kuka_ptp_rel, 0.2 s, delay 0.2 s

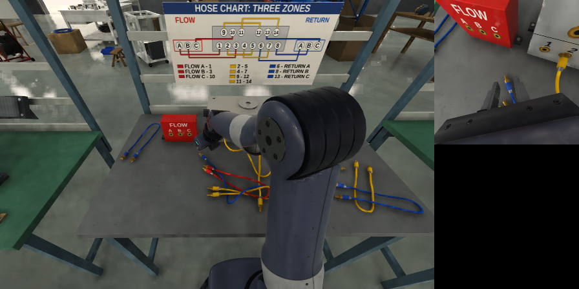R joints -20 27 91 14 35 -27, 546 209 73, 40 29 -87, 60 -80 0, 32. Torso joints 405. Base. Head 0 44. Camera 23 154 585, 72 0 -69, 0 -100 0

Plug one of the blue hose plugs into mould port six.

; hold
